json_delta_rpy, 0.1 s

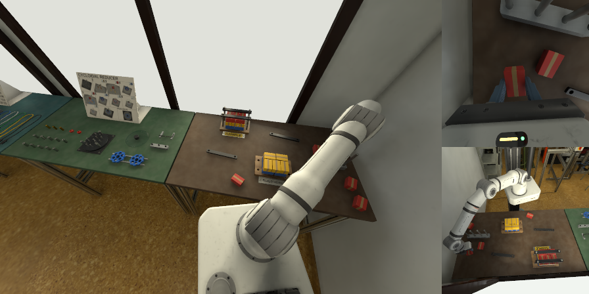R 500 -576 64, 0 0 -100, -2 100 0, 39. Base. Camera -2 142 742, 61 -5 -79, -9 -100 0

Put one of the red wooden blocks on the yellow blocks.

{"arm": {"position": {"x": -5.6, "y": 26.7, "z": 9.5}, "rotation": {"roll": -0.1, "pitch": -0.1, "yaw": -1.0}, "grip": 0.27}}
